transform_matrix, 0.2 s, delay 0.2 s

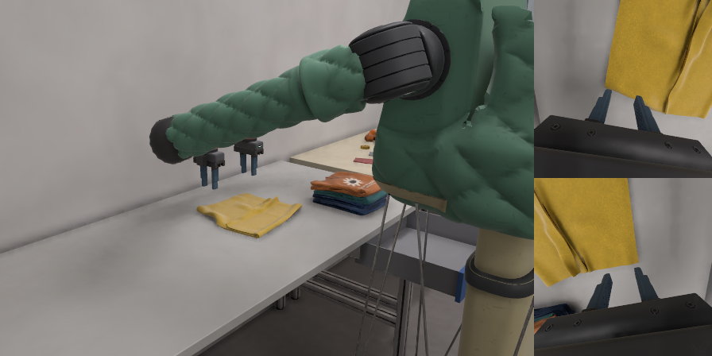R 880 -252 908, 0 -1 -100, 100 0 0, 40. L 879 -45 908, 0 0 -100, -100 0 0, 40. Base. Camera -353 1113 1473, 61 -73 -31, -77 -64 0
right matrix: -0.002 1.000 0.002 0.880 1.000 0.002 -0.006 -0.252 -0.006 0.002 -1.000 0.908; gripper: 0.040
left matrix: 0.004 -1.000 0.003 0.879 -1.000 -0.004 -0.001 -0.045 0.001 -0.003 -1.000 0.908; gripper: 0.040
base: 0.000 0.000 0.000

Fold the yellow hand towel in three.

right matrix: -0.002 1.000 0.001 0.887 1.000 0.002 0.016 -0.254 0.016 0.001 -1.000 0.891
left matrix: 0.004 -1.000 0.004 0.890 -1.000 -0.004 -0.020 -0.056 0.020 -0.004 -1.000 0.894
